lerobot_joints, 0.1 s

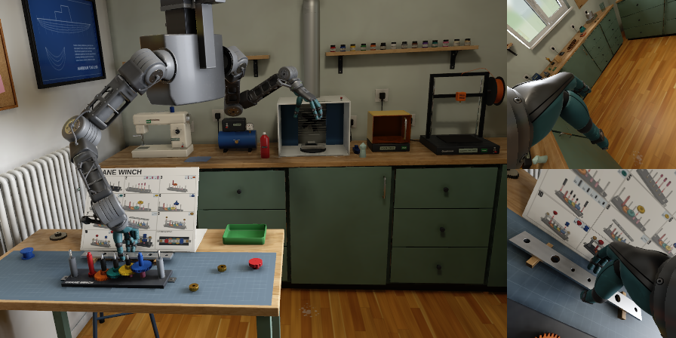R joints -37 40 17 85 73 -89 -144, 132 -503 28, 2 -2 -100, -49 87 -3, 48, tips 15 15 124, 24 79 125, 7 78 125, -10 40 66. L joints -39 28 50 144 56 -82 -1, 303 439 354, 0 0 -100, -100 0 0, 96, tips 15 12 123, 21 -106 124, 4 -106 125, -13 -107 122. Torso joints 569. Base. Camera 1228 -1243 660, -57 77 -28, 81 58 -5
{"right_j1.pos": -37.4, "right_j2.pos": 40.4, "right_j3.pos": 17.0, "right_j4.pos": 84.9, "right_j5.pos": 73.0, "right_j6.pos": -88.9, "right_j7.pos": -144.2, "right_grip.pos": 50, "right_thumb_x.pos": 15.3, "right_thumb_y.pos": 15.0, "right_thumb_z.pos": 124.4, "right_index_x.pos": 24.1, "right_index_y.pos": 78.6, "right_index_z.pos": 125.4, "right_middle_x.pos": 6.7, "right_middle_y.pos": 78.1, "right_middle_z.pos": 125.0, "right_ring_x.pos": -9.9, "right_ring_y.pos": 40.3, "right_ring_z.pos": 65.8, "left_j1.pos": -39.2, "left_j2.pos": 28.2, "left_j3.pos": 50.0, "left_j4.pos": 143.8, "left_j5.pos": 55.7, "left_j6.pos": -81.5, "left_j7.pos": -1.0, "left_grip.pos": 100, "left_thumb_x.pos": 15.0, "left_thumb_y.pos": 12.0, "left_thumb_z.pos": 123.1, "left_index_x.pos": 21.1, "left_index_y.pos": -105.7, "left_index_z.pos": 124.2, "left_middle_x.pos": 4.0, "left_middle_y.pos": -106.2, "left_middle_z.pos": 125.3, "left_ring_x.pos": -12.6, "left_ring_y.pos": -106.9, "left_ring_z.pos": 121.5, "t1.pos": 568.6, "forward.pos": 0.0, "left.pos": 0.0, "turn_left.pos": 0.0}

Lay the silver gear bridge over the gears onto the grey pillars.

{"right_j1.pos": -37.1, "right_j2.pos": 40.2, "right_j3.pos": 16.7, "right_j4.pos": 84.4, "right_j5.pos": 72.6, "right_j6.pos": -88.3, "right_j7.pos": -144.5, "right_grip.pos": 50, "right_thumb_x.pos": 15.4, "right_thumb_y.pos": 14.8, "right_thumb_z.pos": 124.4, "right_index_x.pos": 24.1, "right_index_y.pos": 79.3, "right_index_z.pos": 125.3, "right_middle_x.pos": 6.7, "right_middle_y.pos": 78.0, "right_middle_z.pos": 125.0, "right_ring_x.pos": -9.9, "right_ring_y.pos": 40.3, "right_ring_z.pos": 65.4, "left_j1.pos": -39.2, "left_j2.pos": 28.2, "left_j3.pos": 50.0, "left_j4.pos": 143.8, "left_j5.pos": 55.7, "left_j6.pos": -81.5, "left_j7.pos": -1.0, "left_grip.pos": 100, "left_thumb_x.pos": 15.0, "left_thumb_y.pos": 12.0, "left_thumb_z.pos": 123.1, "left_index_x.pos": 21.1, "left_index_y.pos": -105.7, "left_index_z.pos": 124.2, "left_middle_x.pos": 4.0, "left_middle_y.pos": -106.2, "left_middle_z.pos": 125.3, "left_ring_x.pos": -12.6, "left_ring_y.pos": -106.9, "left_ring_z.pos": 121.5, "t1.pos": 568.7, "forward.pos": 0.2, "left.pos": 0.1, "turn_left.pos": 0.0}
